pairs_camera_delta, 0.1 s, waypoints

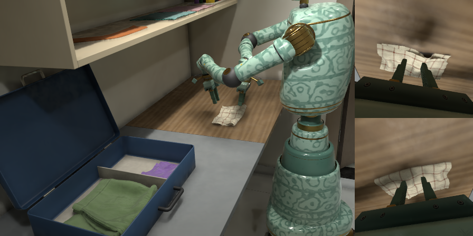R 333 -84 1799, -7 89 46, -40 39 -83, 36. L 208 -97 1852, 30 91 29, 40 -40 83, 36. Base. Camera 748, -9 -92 -39

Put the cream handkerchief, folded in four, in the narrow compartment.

R: position x=+1 y=+9 z=+4 rotation rx=+0.0 ry=+0.1 rz=+0.2 | L: position x=+1 y=+9 z=+4 | base forward=+0 left=+0 turn_left=+0.0
